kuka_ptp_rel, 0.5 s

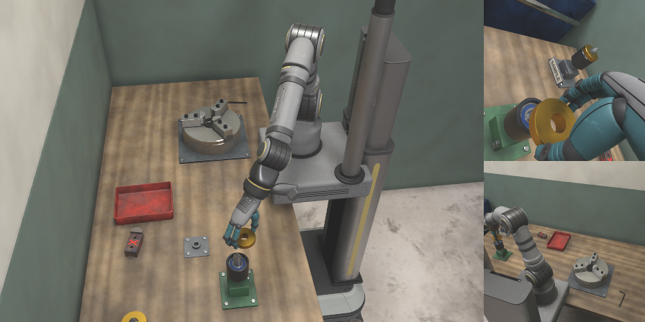R joints -70 14 -4 107 -33 31 55, 290 422 185, 0 0 -100, 81 58 0, 48, tips 13 9 104, 20 70 105, 6 70 105. Torso joints 534. Base. Camera 381 1134 1085, -9 -73 -67, -99 12 0

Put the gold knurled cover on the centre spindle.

PTP_REL {A1 2.82, A2 3.33, A3 1.49, A4 -3.48, A5 3.40, A6 -1.68, A7 -6.27}
GRIP(33.0)
